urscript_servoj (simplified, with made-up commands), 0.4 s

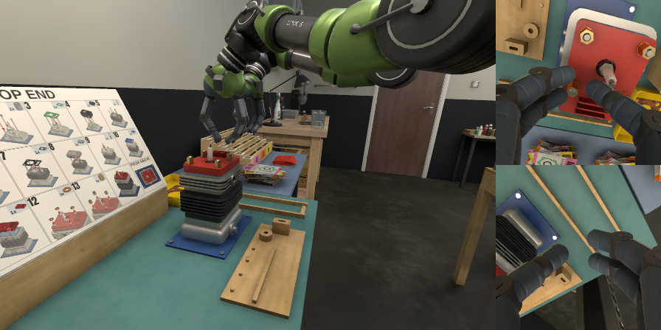R joints 14 9 96 39 -94 108, 538 -265 248, 0 0 -100, -44 -90 0, 16, tips 0 -17 145, 12 16 147, -12 16 147. L joints -38 13 92 -30 -78 -130, 513 -53 253, 0 -1 -100, 98 22 0, 12, tips 0 15 145, 12 -12 145, -12 -16 147. Torso joints 844. Base. Camera 252 468 354, 35 -90 -27, -93 -37 4
right: servoj([0.2470, 0.1594, 1.6691, 0.6848, -1.6389, 1.8919])
right: rq_move(222)
right: set_thumb([0.000, -0.017, 0.145])
right: set_index([0.012, 0.016, 0.147])
right: set_middle([-0.012, 0.016, 0.147])
left: servoj([-0.6688, 0.2232, 1.6013, -0.5271, -1.3652, -2.2644])
left: rq_move(230)
left: set_thumb([0.000, 0.015, 0.145])
left: set_index([0.012, -0.012, 0.145])
left: set_middle([-0.012, -0.016, 0.147])
set_torso([0.844])
set_base([0.000, 0.000, 0.0000])

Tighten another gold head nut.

right: servoj([0.2475, 0.1604, 1.6673, 0.6850, -1.6386, 1.8911])
right: rq_move(223)
right: set_thumb([0.000, -0.018, 0.146])
right: set_index([0.012, 0.016, 0.146])
right: set_middle([-0.012, 0.015, 0.147])
left: servoj([-0.6461, 0.2357, 1.5145, -0.6845, -1.6056, -1.8089])
left: rq_move(226)
left: set_thumb([0.000, 0.016, 0.145])
left: set_index([0.012, -0.015, 0.147])
set_base([0.000, 0.000, 0.0001])
